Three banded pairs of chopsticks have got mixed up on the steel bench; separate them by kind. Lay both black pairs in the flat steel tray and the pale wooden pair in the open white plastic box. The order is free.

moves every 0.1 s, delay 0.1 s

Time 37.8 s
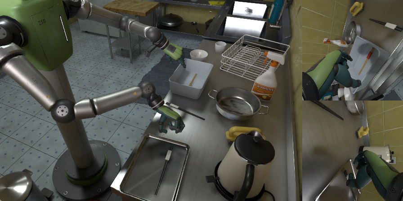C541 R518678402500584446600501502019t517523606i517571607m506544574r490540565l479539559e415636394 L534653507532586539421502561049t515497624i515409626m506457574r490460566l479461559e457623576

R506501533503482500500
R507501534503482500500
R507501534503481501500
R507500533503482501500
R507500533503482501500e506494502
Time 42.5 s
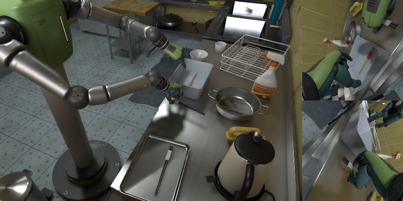C541 R528680457535591476558498581005t518532606i518560608m506545564r490541557l479541552e425631408 L534653507532586539421502561049t515497624i515409626m506457574r490460566l479461559e457623576

R492500480500505500500e491503482
R489500473500510500500
R487500470500514500500
R487499470501517500500
R488499470500518500500
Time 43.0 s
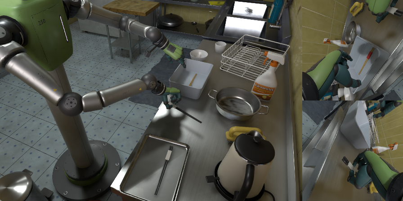C541 R524680445532591472569498573005t518532606i518560608m506545564r490541557l479541552e420634399 L534653507532586539421502561049t515497624i515409626m506457574r490460566l479461559e457623576

R488500469500518500500
R488499469500518500500t499502498r500501499l500501499
R488499469500518501500
R488500469499518501500i501494497
R488500469499518500500t499502499r500501500
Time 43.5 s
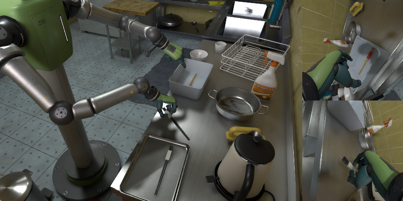C541 R517680428521591464589498545005t518532606i518560608m506545564r490542556l478542551e412639394 L534653507532586539421502561049t515497624i515409626m506457574r490460566l479461559e457623576

R488499469500518500500
R489499469500518500500
R489499469499518500500
R488499469499518500500
R488499469500518500500e495500494
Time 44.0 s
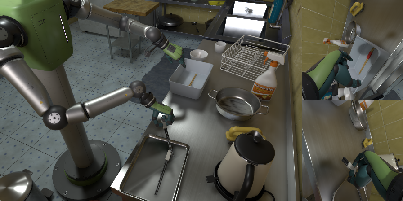C541 R511679410507591459599498513005t518532607i518560608m506545564r490543556l478542551e407641390 L534653507532586539421502561049t515497624i515409626m506457574r490460566l479461559e457623576

R488500468500518500500e496499493
R489500468500518500500
R488502468500518501500
R488507468499516501500
R488513468499513500500
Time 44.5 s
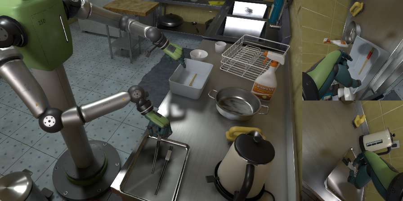C541 R505679395494591459598498482005t518532607i518560608m506545564r490543556l478542551e404642388 L534653507532586539421502561049t515497624i515409626m506457574r490460566l479461559e457623576

R491519476500508500500
R494522486
R498517495
R499511499
R500507501
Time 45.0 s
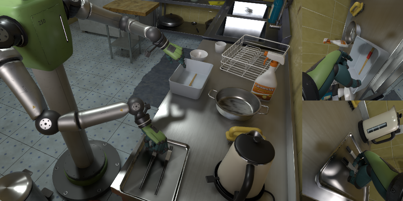C541 R500688382487591460594499466005t518532607i518560608m506545564r490543556l478542551e401644387 L534653507532586539421502561049t515497624i515409626m506457574r490460566l479461559e457623576

R500505501
hold
Rt499503498i501493496
Rt499504498m500500499
Rt499505498i502492496
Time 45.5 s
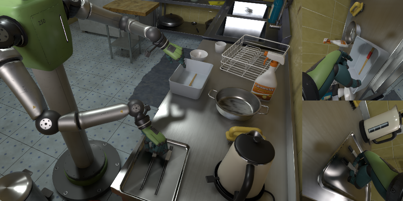C541 R500690382487591460594498466005t517532606i518560608m506545564r490543556l478542551e400644387 L534653507532586539421502561049t515497624i515409626m506457574r490460566l479461559e457623576

Rt499504498i501493496
R500501500t500501499i500498499
Rt501499500i500501500m500500501
R500500500t501498500i500501500
R500498500t500497500i500502500
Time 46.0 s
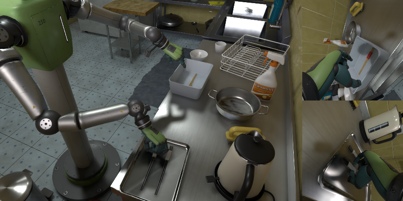C541 R500690382487591460594498466006t517532606i518561608m506545563r490543556l478542551e400644387 L534653507532586539421502561049t515497624i515409626m506457574r490460566l479461559e457623576

R500494500t500497500i500503500
R500488500t499494501i499507500m500500502r500499501l500499501
R499478499t499490500i499511500m500499505r500498504l500498504
R495470498t498489502i498515500m500500506r500499504l500499503e499492488
R485465494t497485509i497516509m500500506r500497504l501499505
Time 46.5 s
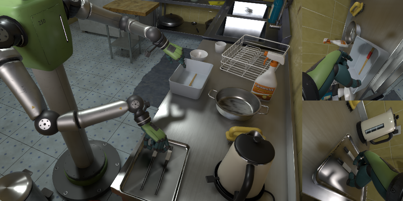C541 R499683382487591460594498466020t517522607i517570608m506544567r490541559l478540554e401643386 L534653507532586539421502561049t515497624i515409626m506457574r490460566l479461559e457623576

R475465489i498511509m500500505r500499505l501499504
R469471486i499506506m500499504l501499504
R468478486r500501503l500500502
R473483488r500500502l500500501
R478487490t501500500l500500501
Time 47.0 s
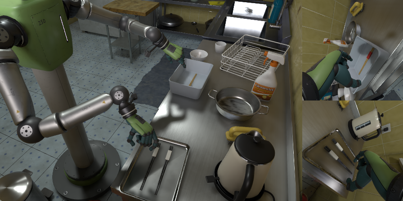C541 R485667376488591460594498466039t514509616i515584616m506543574r490540565l479539559e391641375 L534653507532586539421502561049t515497624i515409626m506457574r490460566l479461559e457623576

R485492493r500500501
R491495496
hold
R499499500
R500500500
